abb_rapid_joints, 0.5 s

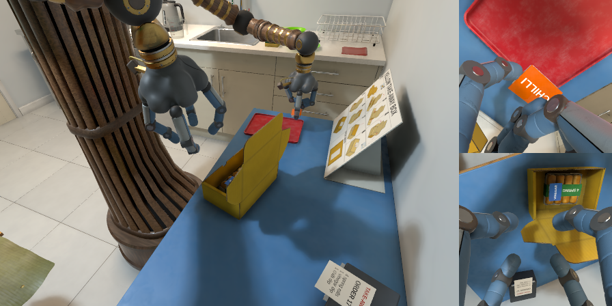R joints 77 104 -102 128 101 -59 15, 533 -324 1099, 7 25 -97, 86 47 18, 65, tips 0 -42 179, 42 0 179, 0 42 179, -42 0 179. L joints 54 57 -90 94 57 -92 47, 678 282 864, 0 0 -100, -99 -12 0, 0, tips 0 -35 115, 35 -1 182, 0 6 140, -34 -1 182. Torso joints 423. Base. Camera 802 -721 1408, -33 71 -62, 92 39 -3
T_ROB_R: MoveAbsJ [77.5,103.7,-102.2,127.7,100.9,-58.8,15.5], vmax, fine, tool0;
T_ROB_R: g_MoveTo 64.5;
T_ROB_R: Set_thumb [0.0,-42.2,178.5];
T_ROB_R: Set_index [41.6,-0.1,178.6];
T_ROB_R: Set_middle [0.5,41.9,178.8];
T_ROB_R: Set_ring [-42.2,-0.4,178.6];
T_ROB_L: MoveAbsJ [54.2,57.0,-90.5,94.5,56.8,-91.7,46.7], vmax, fine, tool0;
T_ROB_L: g_MoveTo 0.0;
T_ROB_L: Set_thumb [0.0,-35.1,115.4];
T_ROB_L: Set_index [35.3,-0.6,182.1];
T_ROB_L: Set_middle [-0.2,6.3,139.6];
T_ROB_L: Set_ring [-33.8,-0.5,181.8];
Set_torso [423.5];
Set_base [0.0,0.0,0.0];

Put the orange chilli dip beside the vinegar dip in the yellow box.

T_ROB_R: MoveAbsJ [77.4,103.7,-102.2,127.6,100.9,-58.8,15.5], vmax, fine, tool0;
T_ROB_R: g_MoveTo 65.0;
T_ROB_R: Set_thumb [0.0,-42.3,178.5];
T_ROB_R: Set_index [41.7,-0.1,178.6];
T_ROB_R: Set_middle [0.6,42.0,178.7];
T_ROB_R: Set_ring [-42.3,-0.4,178.5];
T_ROB_L: MoveAbsJ [53.9,59.0,-88.2,96.9,59.3,-95.0,48.0], vmax, fine, tool0;
T_ROB_L: Set_thumb [0.0,-33.1,118.3];
T_ROB_L: Set_index [30.5,-0.6,181.2];
T_ROB_L: Set_middle [-0.1,11.1,134.0];
T_ROB_L: Set_ring [-29.5,-0.9,180.8];
